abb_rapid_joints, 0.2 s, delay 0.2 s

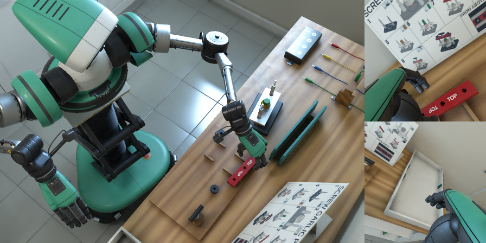R joints 8 116 29 115 104 -72 37, 457 -299 1168, 0 0 -100, 100 0 0, 96, tips 15 -12 123, 21 106 124, 4 106 125, -13 107 122, -28 104 102. L joints 85 50 -67 90 55 -75 46, 638 248 968, 1 -1 -100, -99 -12 -1, 53, tips 15 -13 124, 24 -81 125, 7 -81 125, -10 -40 66, -21 -39 60. Torso joints 222. Base. Camera 935 -289 2223, -39 32 -86, 65 76 -2
T_ROB_R: MoveAbsJ [8.3,115.8,28.9,114.6,104.4,-71.8,36.6], vmax, fine, tool0;
T_ROB_R: g_MoveTo 96.0;
T_ROB_R: Set_thumb [15.0,-12.0,123.1];
T_ROB_R: Set_index [21.1,105.6,124.2];
T_ROB_R: Set_middle [4.0,106.3,125.3];
T_ROB_R: Set_ring [-12.5,106.7,121.6];
T_ROB_R: Set_little [-28.1,104.4,102.2];
T_ROB_L: MoveAbsJ [84.5,49.8,-66.9,90.4,55.0,-74.8,45.7], vmax, fine, tool0;
T_ROB_L: g_MoveTo 53.1;
T_ROB_L: Set_thumb [15.0,-12.7,124.4];
T_ROB_L: Set_index [24.2,-81.1,125.4];
T_ROB_L: Set_middle [6.5,-80.7,125.0];
T_ROB_L: Set_ring [-9.8,-39.8,66.0];
T_ROB_L: Set_little [-21.1,-38.7,59.8];
Set_torso [221.6];
Set_base [0.0,0.0,0.0];

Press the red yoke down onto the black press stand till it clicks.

T_ROB_R: MoveAbsJ [8.3,115.7,28.9,114.6,104.4,-71.8,36.5], vmax, fine, tool0;
T_ROB_L: MoveAbsJ [82.7,48.3,-70.0,89.2,52.4,-71.4,48.3], vmax, fine, tool0;
T_ROB_L: Set_thumb [14.6,-12.6,124.4];
T_ROB_L: Set_index [24.1,-81.2,125.4];
T_ROB_L: Set_ring [-9.9,-39.9,65.6];
T_ROB_L: Set_little [-20.8,-38.7,59.9];
Set_base [0.0,0.1,0.0];
